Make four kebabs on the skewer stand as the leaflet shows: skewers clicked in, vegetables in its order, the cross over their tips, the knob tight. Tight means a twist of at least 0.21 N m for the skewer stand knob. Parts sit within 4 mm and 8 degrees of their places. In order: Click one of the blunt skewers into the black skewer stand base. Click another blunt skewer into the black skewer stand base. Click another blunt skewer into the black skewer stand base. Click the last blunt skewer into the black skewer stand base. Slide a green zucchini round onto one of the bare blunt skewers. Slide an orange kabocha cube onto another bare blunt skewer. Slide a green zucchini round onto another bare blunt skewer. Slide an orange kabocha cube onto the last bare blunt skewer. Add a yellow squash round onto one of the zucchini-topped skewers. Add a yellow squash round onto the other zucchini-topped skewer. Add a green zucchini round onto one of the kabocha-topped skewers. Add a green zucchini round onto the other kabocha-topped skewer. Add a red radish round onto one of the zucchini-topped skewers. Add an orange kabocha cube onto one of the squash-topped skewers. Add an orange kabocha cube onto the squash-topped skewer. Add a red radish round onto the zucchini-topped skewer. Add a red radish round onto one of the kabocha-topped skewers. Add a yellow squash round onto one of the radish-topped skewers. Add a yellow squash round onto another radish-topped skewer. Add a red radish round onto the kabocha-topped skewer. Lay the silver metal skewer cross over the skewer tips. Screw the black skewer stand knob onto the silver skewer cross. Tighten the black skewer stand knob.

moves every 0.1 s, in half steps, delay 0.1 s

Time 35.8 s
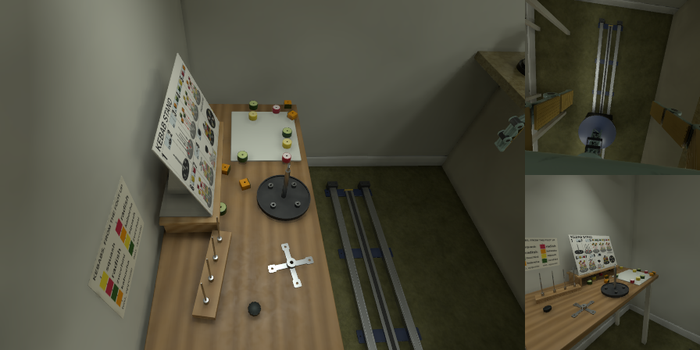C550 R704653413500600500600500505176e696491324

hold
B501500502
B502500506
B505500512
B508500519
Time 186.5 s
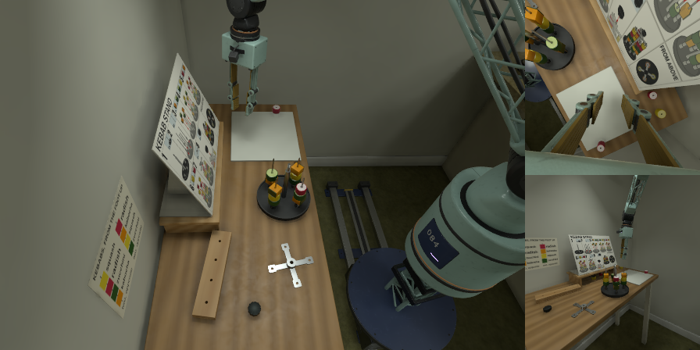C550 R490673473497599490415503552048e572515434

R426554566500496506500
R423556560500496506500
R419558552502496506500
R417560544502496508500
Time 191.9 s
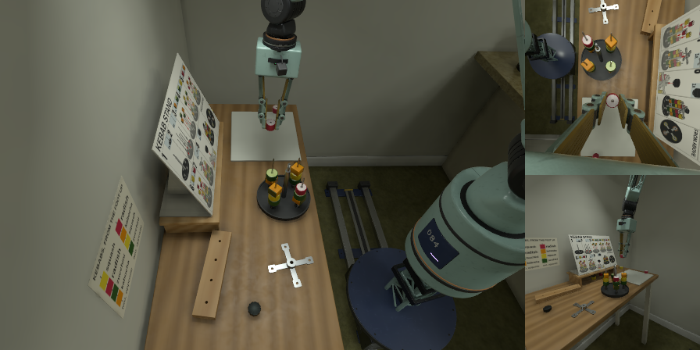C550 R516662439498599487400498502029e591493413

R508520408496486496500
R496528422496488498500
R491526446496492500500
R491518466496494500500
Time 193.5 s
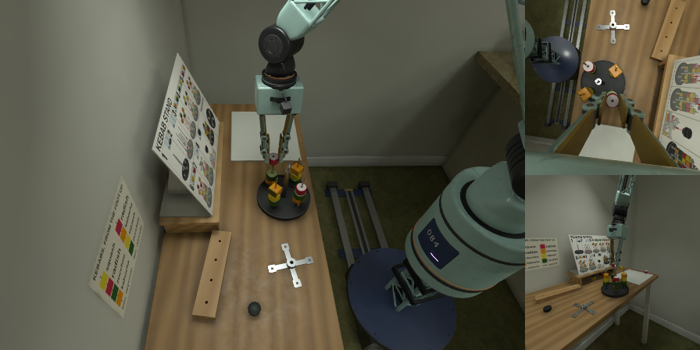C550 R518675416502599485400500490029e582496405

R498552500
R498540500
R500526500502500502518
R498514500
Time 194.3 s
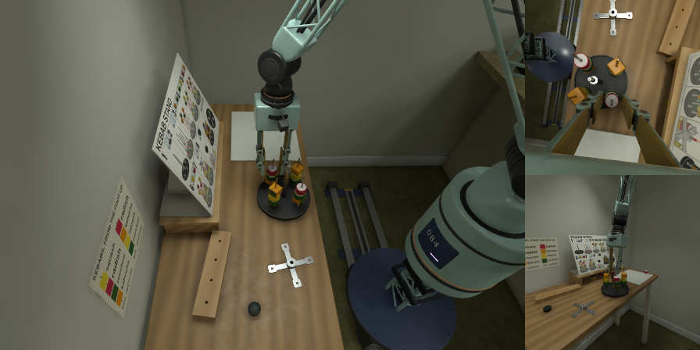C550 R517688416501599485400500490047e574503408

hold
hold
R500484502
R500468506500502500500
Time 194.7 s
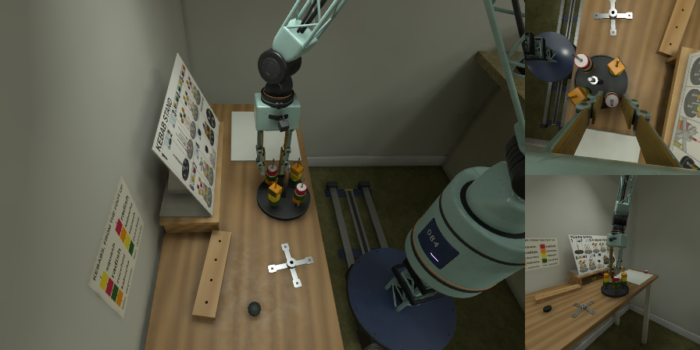C550 R517688416501599485400500490047e574503407

R500452516500506500500
R501448532500512500500
R503454560502520500500
R508466586504526500500
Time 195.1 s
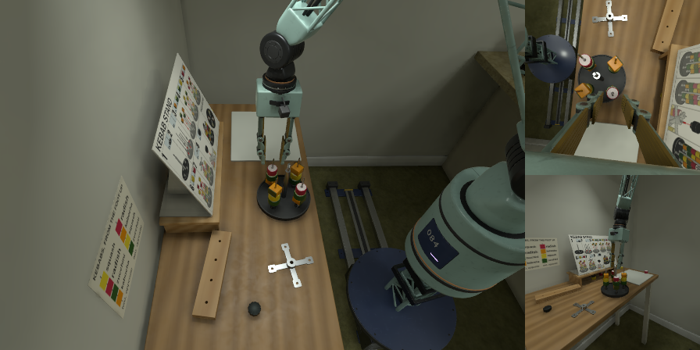C550 R517677421500599486400499497047e580498407

R508480606504530498500
R509488612504530498500
R509496612506530498500
R509502614506530498500
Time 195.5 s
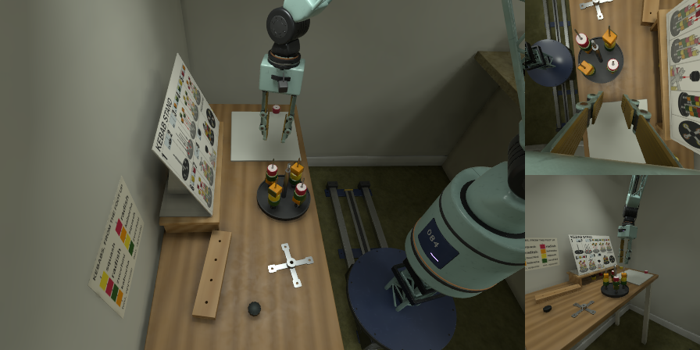C550 R519673443497599488402500518047e586497417

R509506614508532498500
R509510614508532498500
R509514612508530498500
R509518612508530498500
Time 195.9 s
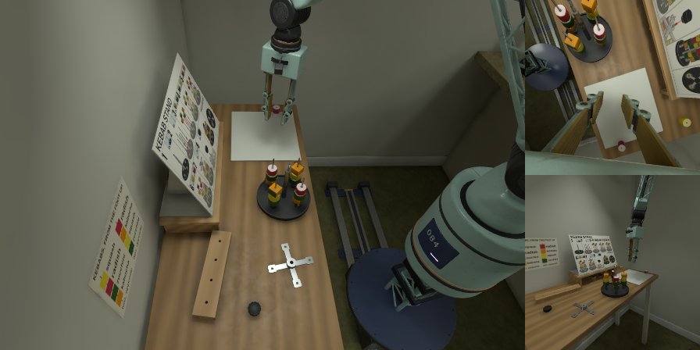C550 R521674467497600491408501540047e588501429

R509522612508532498500
R509524612508532498500
R509530610508532498500
R509536608508532496500
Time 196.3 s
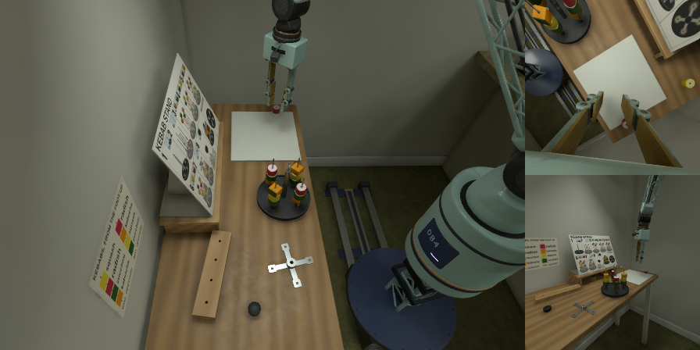C550 R523678490497600494420501560047e588507442

R508542604508530496500
R508546602508530496500
R506552590508528498500
R506554574508526498500
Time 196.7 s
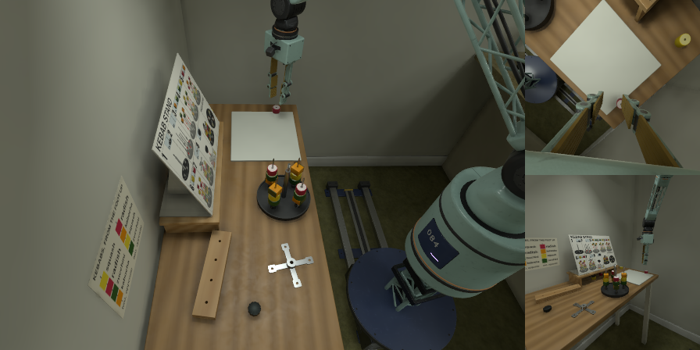C550 R524686510499600496434502575047e586518455

R503546548508518498500
R501534528506512500500
R500516512
R500506504
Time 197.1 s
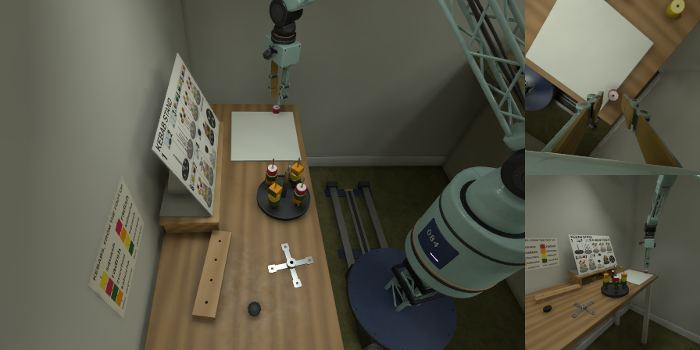C550 R525695521500600498446502584047e583527463

R498502498504500500500
R500502498
hold
R500502500
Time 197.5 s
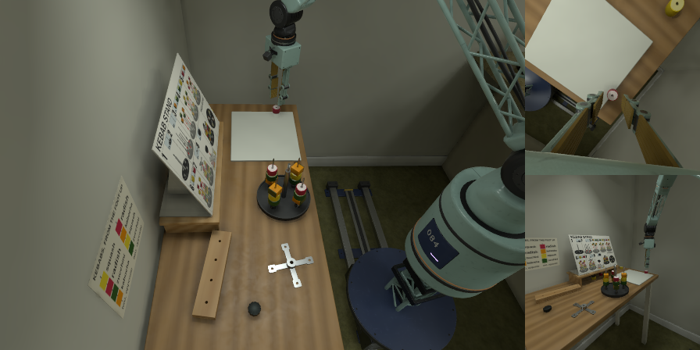C550 R525696521500600500446500584047e583527463

R500514500
R500530500
R500548500
R500556500
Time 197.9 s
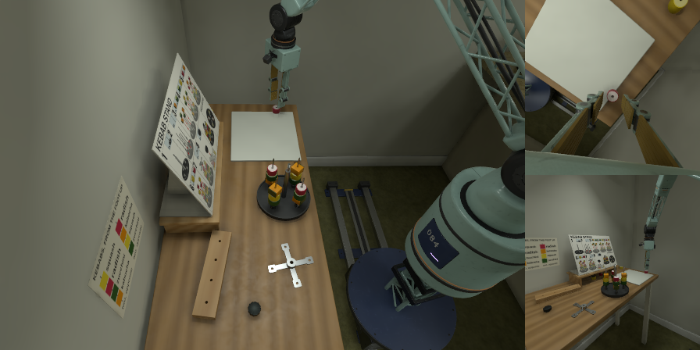C550 R525700522500600500446500584047e582528464

R500550500
R500536500
R500516500
hold
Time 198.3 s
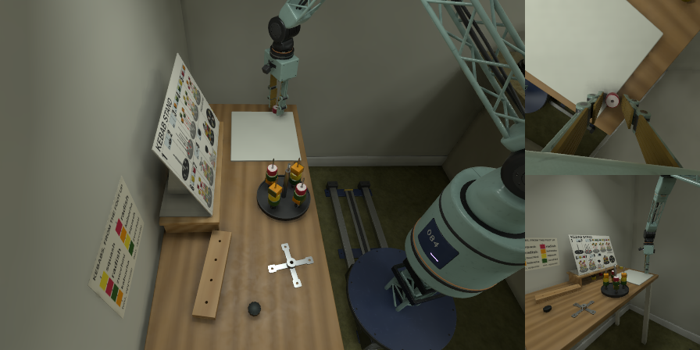C550 R525709522500600500446500584047e579534467

hold
R500500500500500500460
R500500500500500500460
R500500500500500500460
R500500500500500500464
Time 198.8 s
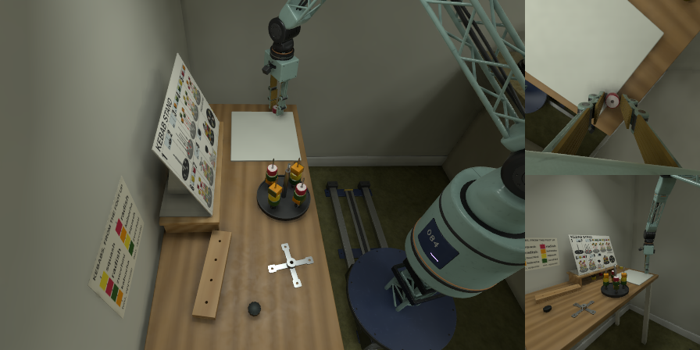C550 R525709522500600500446500584036e578535467

R500500500
hold
hold
hold
R500486500
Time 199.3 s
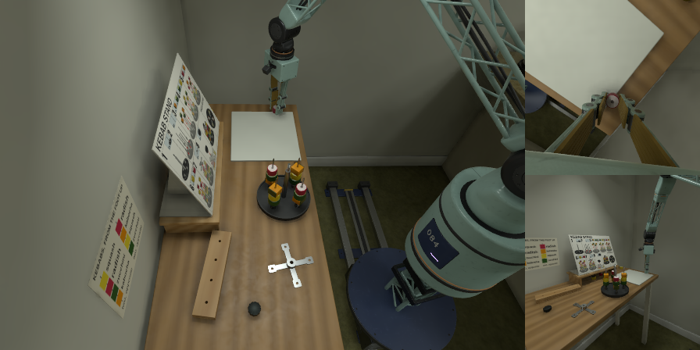C550 R525709522500600500446500584030e579535467

R500470498
R502448484500498500500
R503436468500494500500
R507428444500492500500
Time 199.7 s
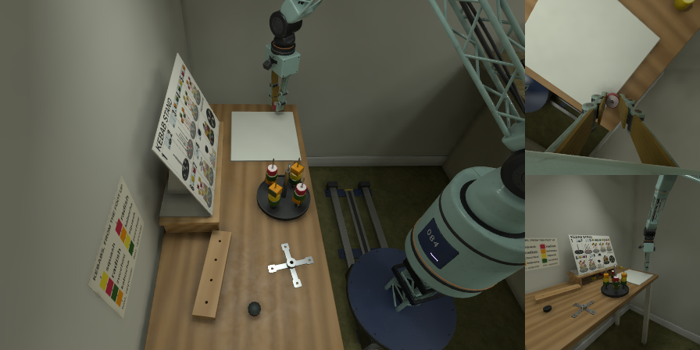C550 R525702520500600500445499584030e580530465

R508430428498492498500
R510438418498492498500
R510442414496492496500
R510446412496492496500
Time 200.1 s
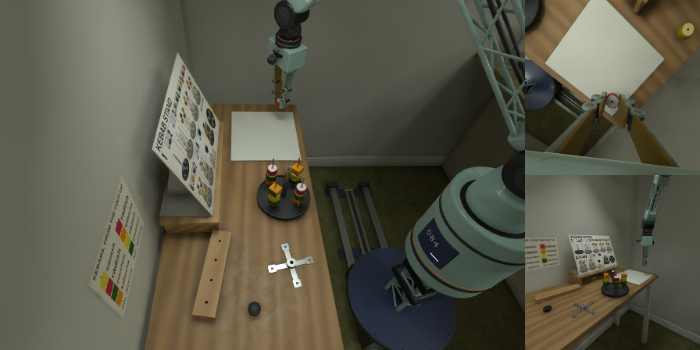C550 R527688504499600502440498580030e585516452

R510448408496492496500
R512450406496492498500
R512454406496492498500
R510458404496492498500
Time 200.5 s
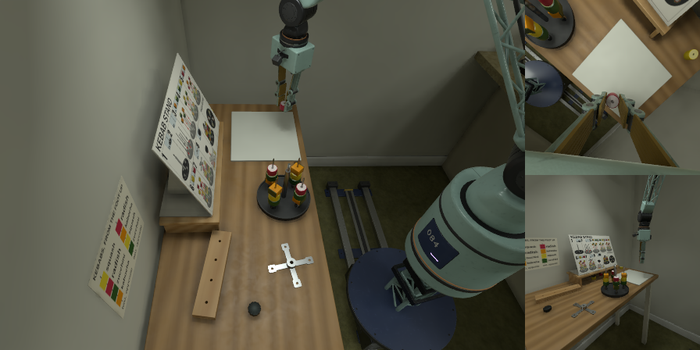C550 R529678487499600502436498577030e590504438

R510460404496492498500
R512460402496492498500
R512464402494492498500
R510470400494492496500
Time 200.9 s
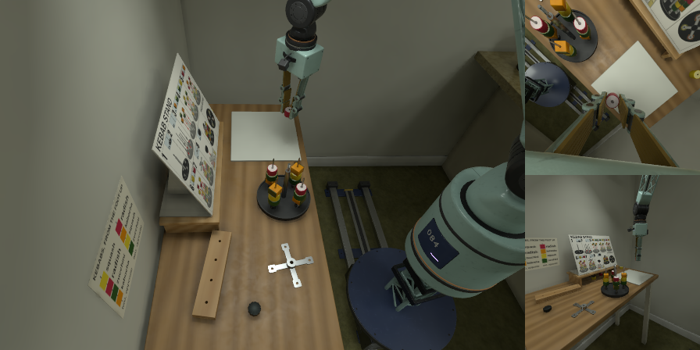C550 R532669467499600502432497573030e595494423

R510472400496492496500
R512476398496492498500
R512482398496492500500
R510492396496492500500
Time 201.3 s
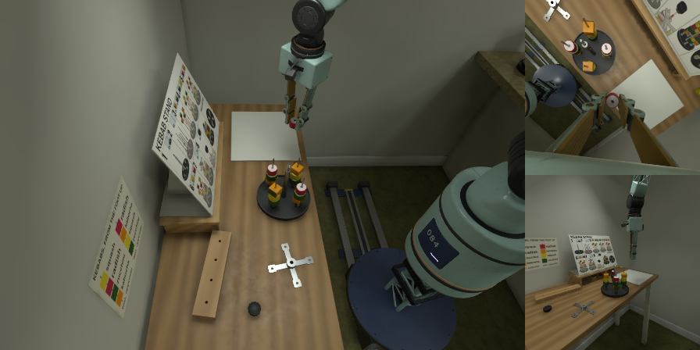C550 R535662443499600502427498569030e600486410

R510502398496492498500
R510516410494494498500
R508526426494494498500
R505528450
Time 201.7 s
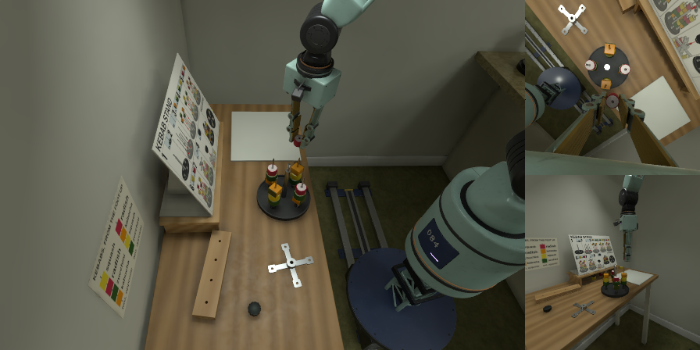C550 R537664423500600502424498565030e602483399

R503524472496498500500
R502514488
hold
hold
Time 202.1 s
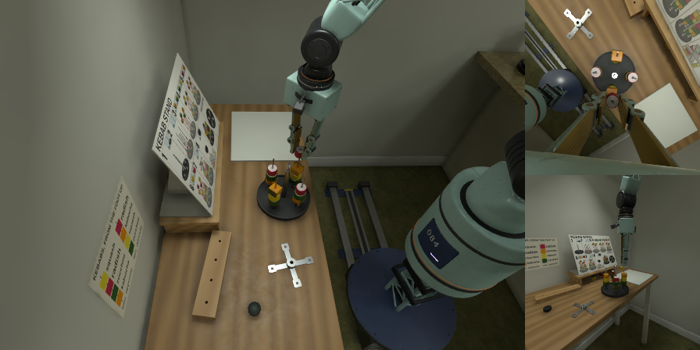C550 R538668417500600500423500564030e599484397

hold
R500512500
R500522500
R498532500
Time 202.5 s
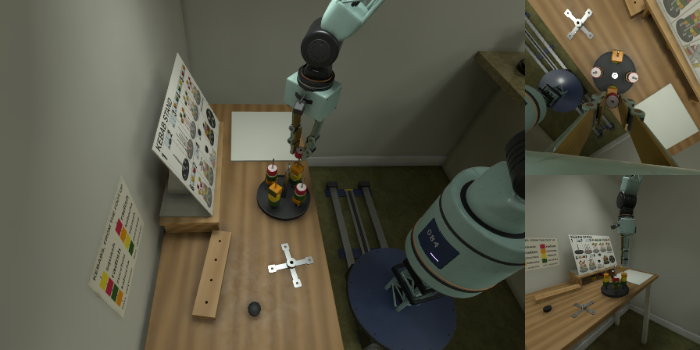C550 R538669417500600500423500564030e598485397

R500532500
R500540500
R498544500
R498538500
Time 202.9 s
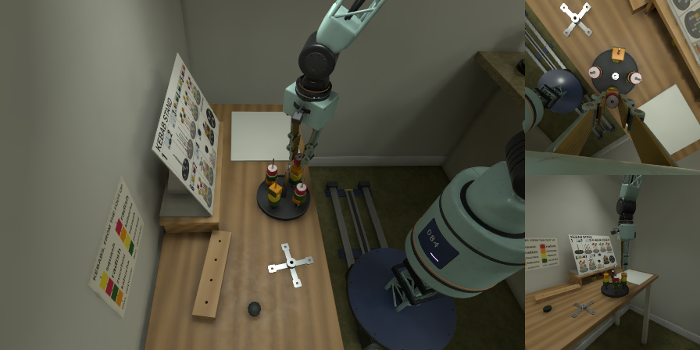C550 R538676417500600500423500564030e592488399

R498528500500500500517
R498514500
hold
R500500500
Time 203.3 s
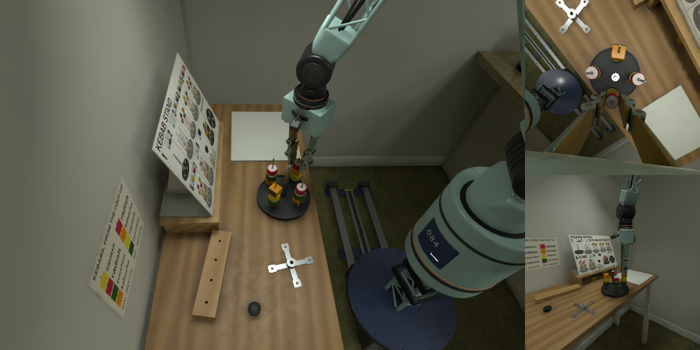C550 R538682417501600500423501564034e587492401

hold
hold
hold
hold
R500486500
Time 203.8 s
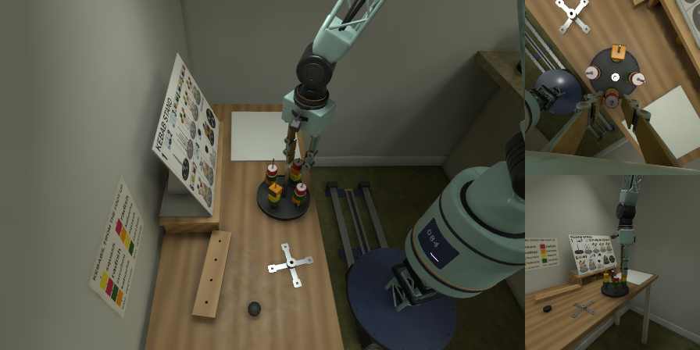C550 R538682417500600500423500564047e587492401

R500468502
R496448506500498500500
R486438514
R469438535500498500500
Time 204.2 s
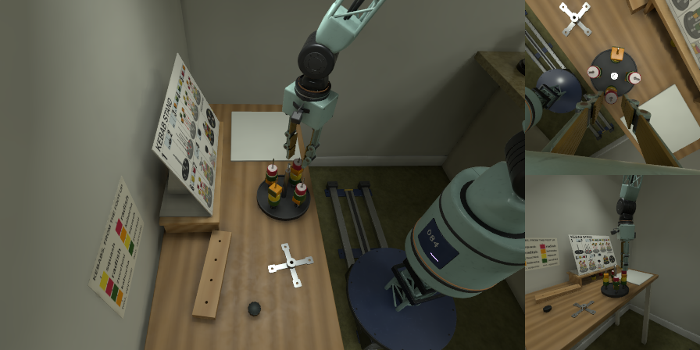C550 R537674418500600500423500563047e592489399

R451448555500496500500
R438466571500494498500
R432478580
R428490584500496500500
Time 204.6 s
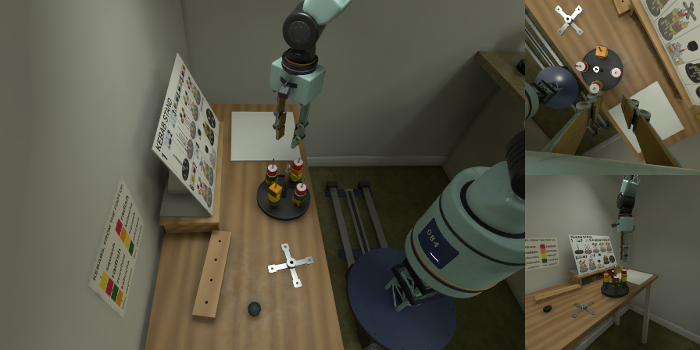C550 R528665428500600500421500561047e596487402

R426496584502496502503
R426502584502494502500
R428506584
R428512586504496504500
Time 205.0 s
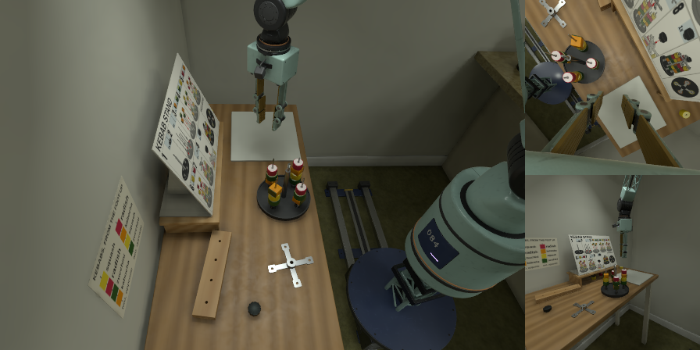C550 R513663445501600498419502559049e587494412

R428516584504494504500
R428518582
R428520584504496504500
R428524584504496504500
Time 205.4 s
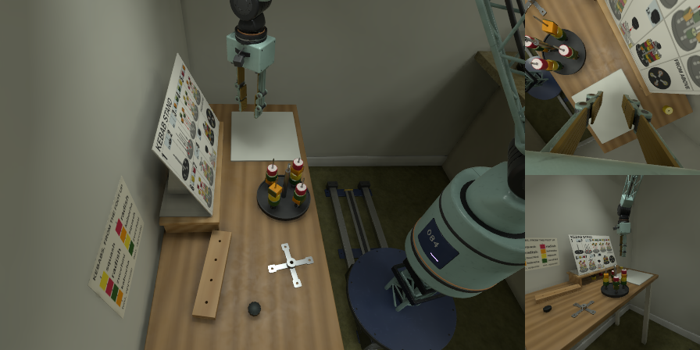C550 R496666464501600499417502556050e577505422

R430528582504494504500
R430532582
R432534580504496504500
R430536580504494504500
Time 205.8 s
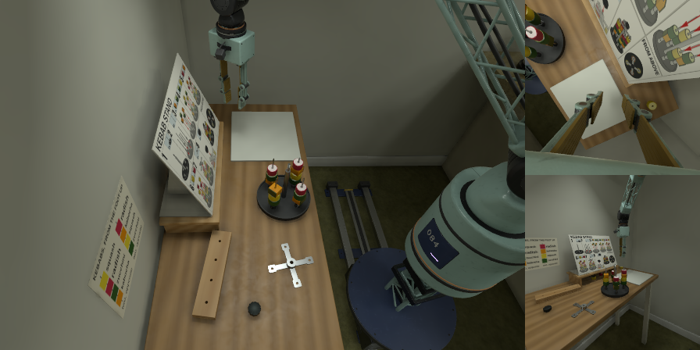C550 R483670479502600499415502553050e567519432

R430542578502494504500
R432548578502496504500
R434554576504496506500
R438558571504496506500
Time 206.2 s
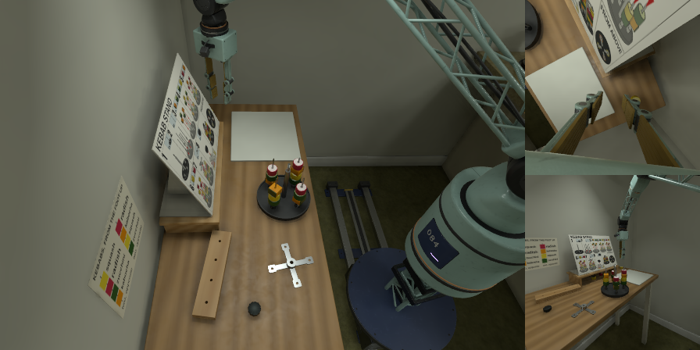C550 R467679497502600498413503550050e556538443

R442562567504496504500
R447568559504496504500
R459566547504496506500
R473550533
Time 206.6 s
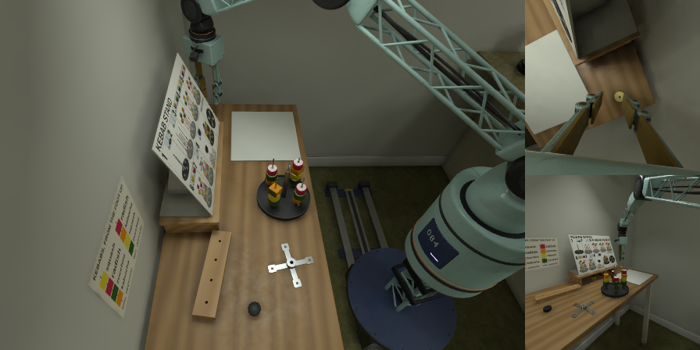C550 R455692510502600498412503547050e547561452

R484536520504498504500
R492518508
hold
hold
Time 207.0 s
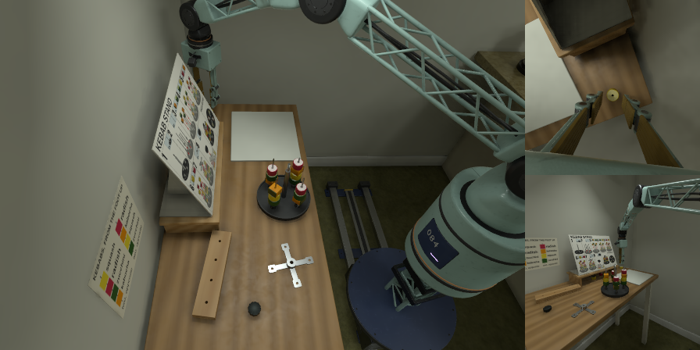C550 R452698514501600499411501546050e544571455

R500516500
R500532502500500502500
R500550502
R502556500
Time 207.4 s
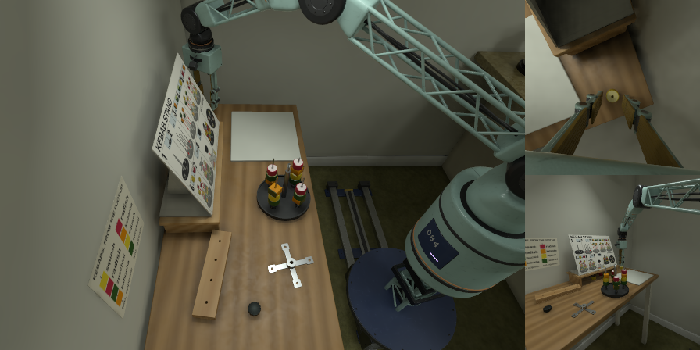C550 R453701514500600500411500546050e544571455

R500552500
R500536500
R500516500
hold
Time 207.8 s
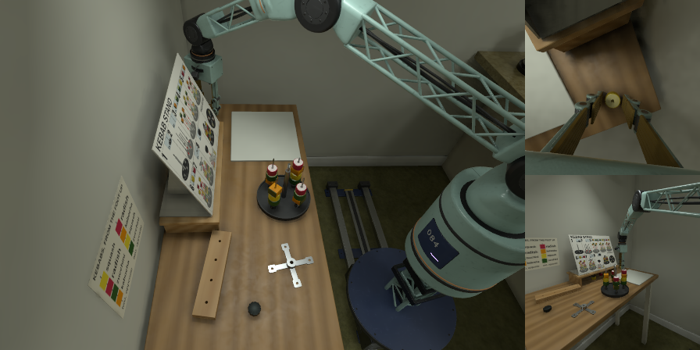C550 R453711514500600500411500546050e543577456

R500498500
R500500500500500500460
R500502500500500500460
R500500500500500500460
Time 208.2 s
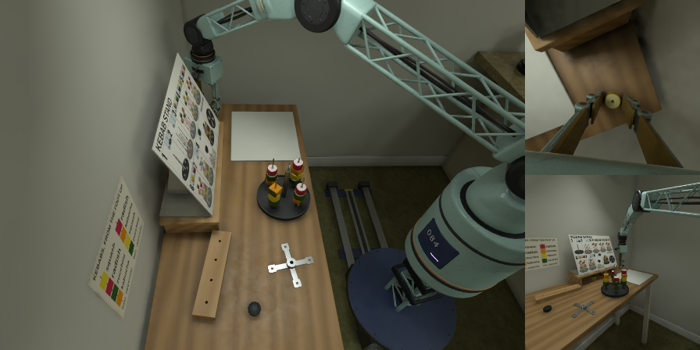C550 R453712514500600500411500546046e543577456

R500498500500500500460
R500500500
hold
hold
hold
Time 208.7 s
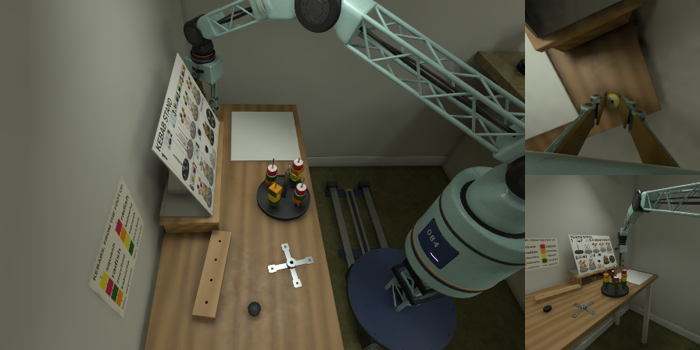C550 R453712514500600500411500546033e543577456

hold
R500484500
R502468498500498500500
R510446486500492500500
R519434472500484500500
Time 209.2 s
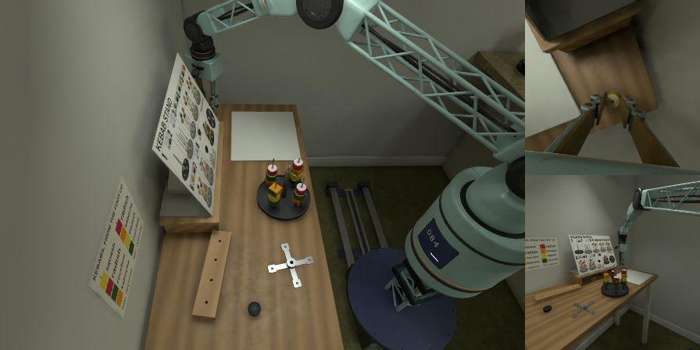C550 R453707513500600500410500545033e543575456

R535426451500478498500
R547430437500474498500
R554438429498474496500
R556440425498474496500
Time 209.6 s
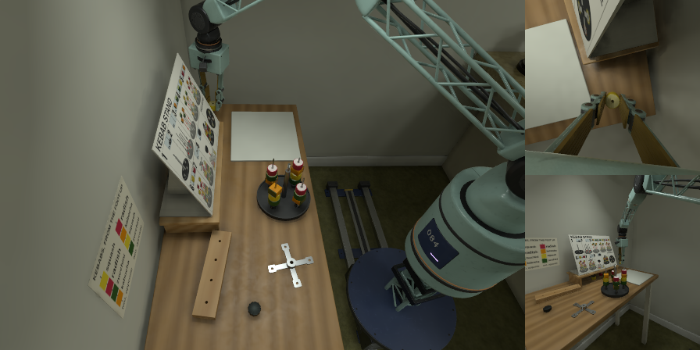C550 R461693503498600502404498529033e549554449

R556448421496474496500
R558454419496474494500
R560456421496474494500
R560458419496472494500
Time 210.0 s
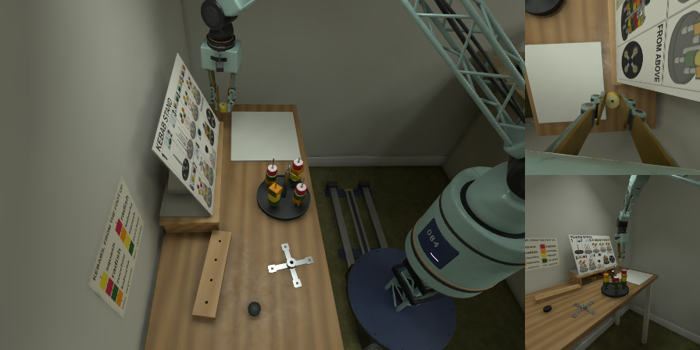C550 R473682486498600502401498510033e558532438

R560460417496474496500
R560464417498474494500
R562466417498474494500
R560466415496474496500
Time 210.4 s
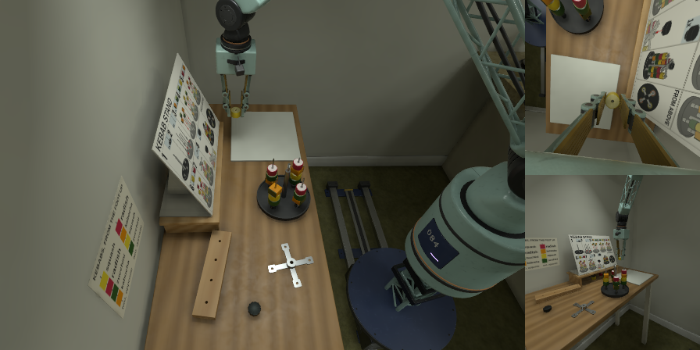C550 R486674469498600502400498490033e567516427

R562468415496474496500
R562470415496474496500
R562474415496474494500
R562476415496474494500
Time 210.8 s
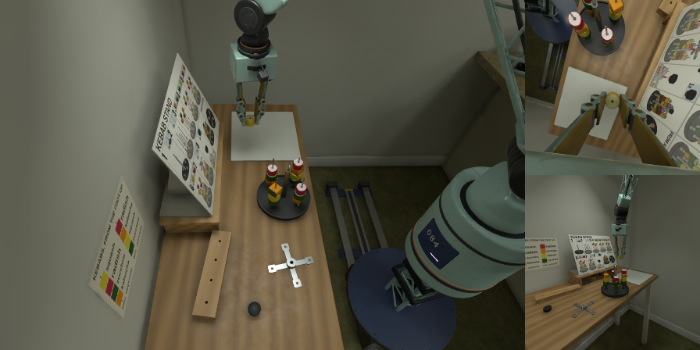C550 R500668451498600501404498471033e578503416

R562478413498472496500
R562480413498472496500
R564484412496474496500
R562488415496474496500
